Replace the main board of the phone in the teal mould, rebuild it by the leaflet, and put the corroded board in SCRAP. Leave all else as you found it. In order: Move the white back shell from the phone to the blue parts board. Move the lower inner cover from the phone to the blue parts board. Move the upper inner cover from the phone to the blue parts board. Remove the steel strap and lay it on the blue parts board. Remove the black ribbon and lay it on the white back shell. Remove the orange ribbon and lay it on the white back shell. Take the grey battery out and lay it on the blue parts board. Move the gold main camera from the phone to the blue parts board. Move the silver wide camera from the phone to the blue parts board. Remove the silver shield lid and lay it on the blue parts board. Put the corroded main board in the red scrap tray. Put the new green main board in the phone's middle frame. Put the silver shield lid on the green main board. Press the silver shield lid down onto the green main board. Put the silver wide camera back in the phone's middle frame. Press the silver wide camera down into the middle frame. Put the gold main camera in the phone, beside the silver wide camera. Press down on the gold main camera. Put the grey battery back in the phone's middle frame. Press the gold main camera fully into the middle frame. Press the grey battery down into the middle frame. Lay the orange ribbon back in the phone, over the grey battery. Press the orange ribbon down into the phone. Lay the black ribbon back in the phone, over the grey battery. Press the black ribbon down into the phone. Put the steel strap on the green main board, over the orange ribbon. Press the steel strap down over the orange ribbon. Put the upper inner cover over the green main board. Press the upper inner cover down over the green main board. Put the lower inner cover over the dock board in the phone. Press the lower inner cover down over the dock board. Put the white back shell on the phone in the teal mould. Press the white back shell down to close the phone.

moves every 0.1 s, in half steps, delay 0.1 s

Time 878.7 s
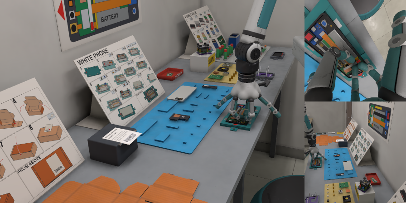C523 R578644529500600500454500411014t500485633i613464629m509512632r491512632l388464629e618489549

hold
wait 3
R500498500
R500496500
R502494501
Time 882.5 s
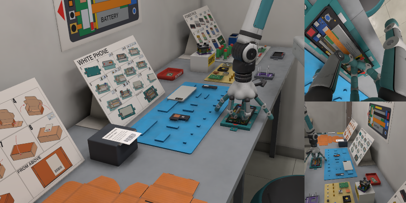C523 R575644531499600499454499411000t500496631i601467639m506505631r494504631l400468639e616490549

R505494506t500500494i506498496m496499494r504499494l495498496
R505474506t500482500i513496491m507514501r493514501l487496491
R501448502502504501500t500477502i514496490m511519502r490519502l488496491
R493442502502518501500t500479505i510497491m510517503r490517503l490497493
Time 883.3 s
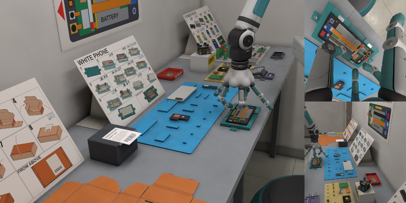C523 R571633532500600500431500428040t500471633i609465633m516522632r484522633l388464630e623485554

R458500509500572500500
R458500509500572500500i504498496l499500499
R460498509500572500500
R460498507499572502500
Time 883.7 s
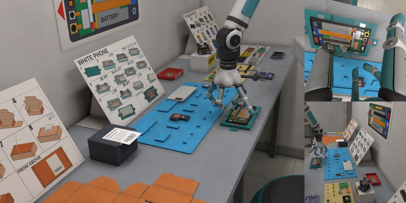C523 R561633533500600500403501475041t500471632i610465632m517523632r483523632l388464630e618488554

R460498507500572500500i503499497
R460498509500572500500
R458498509499572502500
R460498507499572502500
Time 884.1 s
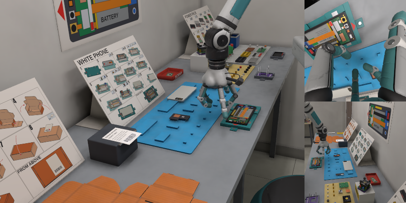C523 R552632535501600500404501530041t500471632i612464630m517523632r483523632l387464629e613491555

R460498507500572500500
R460498509500572500500
R458498509499572502500
R458498507499570502500
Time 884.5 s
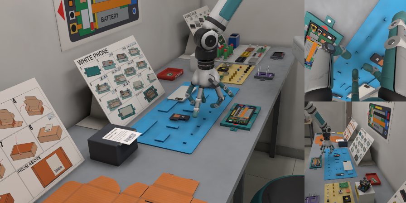C523 R542633536501600500434500576041t500471632i612464630m517523632r483523632l387464629e609495555

R460498507500570500500
R460498509500572500500
R460498509500572500500
R460498507502570501500
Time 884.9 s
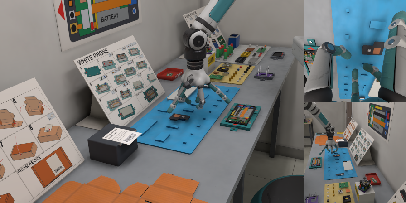C523 R533633538501600500483500599041t500471632i612464630m517523632r483523632l387464629e604499556

R465498506501566502500
R471502506499554502500
R479506506500538500500
R488508505500524500500
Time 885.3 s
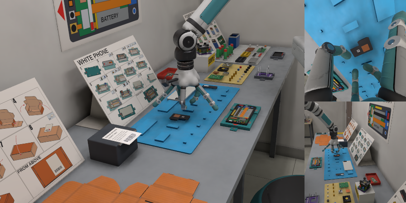C523 R525633539500600500532500595041t500471632i612464630m517523632r483523632l387464629e600503556

R498504501
hold
hold
hold
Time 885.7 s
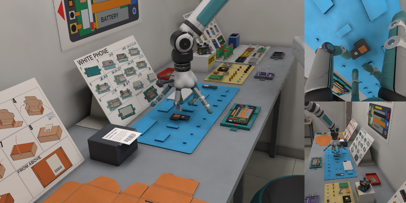C523 R523634539501600500542500591041t500471632i612464630m517523632r483523632l387464629e598505556

hold
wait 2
R501514502499502502500
R503530505
R503538505500502500500
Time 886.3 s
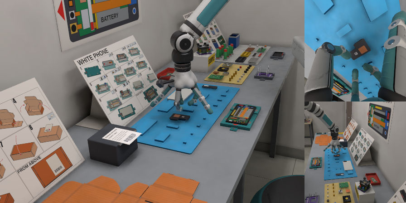C523 R523635539500600500542500591041t500471632i612464630m517523632r483523632l387464629e598506556

R503536503500502500500
R503526503
R503516503
R502510501
